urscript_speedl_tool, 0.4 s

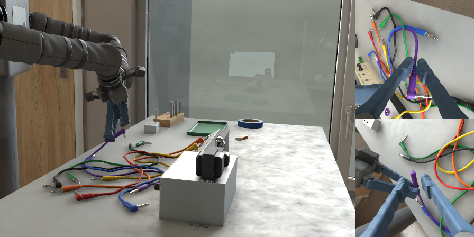R -172 252 1337, 10 76 64, 59 47 -65, 25. L -215 321 1368, -4 69 -72, 10 72 69, 6. Camera 388, 0 18 98, 100 -2 0

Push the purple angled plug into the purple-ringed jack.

speedl(in_tool([0.001, 0.000, 0.051, 0.00, 0.00, 0.00]), a=5) # right
rq_move(203) # right
speedl(in_tool([-0.001, -0.006, 0.005, 0.01, 0.01, 0.19]), a=5) # left
rq_move(254) # left
